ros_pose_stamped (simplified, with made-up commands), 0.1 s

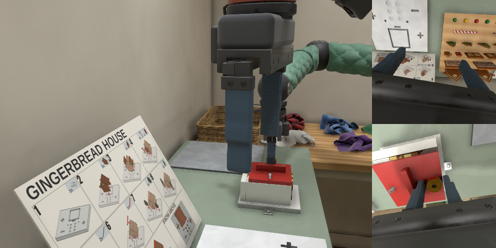R 627 22 98, 0 0 -100, 22 -97 0, 37. L 519 631 347, 0 0 -100, 0 100 0, 110. Base. Camera 436 968 453, 42 -87 -25, -90 -43 -2
right_pose: {position: {x: 0.6268, y: 0.0224, z: 0.0977}, orientation: {x: -0.994, y: -0.112, z: 0.001, w: 0.002}}
right_gripper: {position: 0.0372}
left_pose: {position: {x: 0.5190, y: 0.6312, z: 0.3468}, orientation: {x: 0.001, y: -1.000, z: 0.002, w: 0.002}}
left_gripper: {position: 0.1100}
base: {forward: 0.0000, left: 0.0000, turn_left: 0.000}

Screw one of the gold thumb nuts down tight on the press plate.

right_pose: {position: {x: 0.6264, y: 0.0220, z: 0.0981}, orientation: {x: -0.939, y: -0.345, z: 0.002, w: 0.001}}
left_pose: {position: {x: 0.5188, y: 0.6312, z: 0.3469}, orientation: {x: 0.001, y: -1.000, z: 0.002, w: 0.002}}
base: {forward: 0.0000, left: 0.0001, turn_left: 0.000}
